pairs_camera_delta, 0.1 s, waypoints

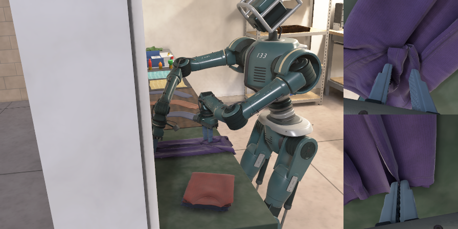R -86 167 1694, -20 93 31, 10 33 -94, 2. L 179 118 1757, 6 94 35, -55 -26 79, 27. Base. Camera 1555, -5 -94 -34

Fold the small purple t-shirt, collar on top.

R: position x=-1 y=-6 z=+7 rotation rx=-0.5 ry=-0.1 rz=+0.2 grip=+26 | L: position x=-4 y=-7 z=+5 rotation rx=+0.3 ry=-0.3 rz=+0.4 grip=+2 | base forward=+0 left=+0 turn_left=+0.0
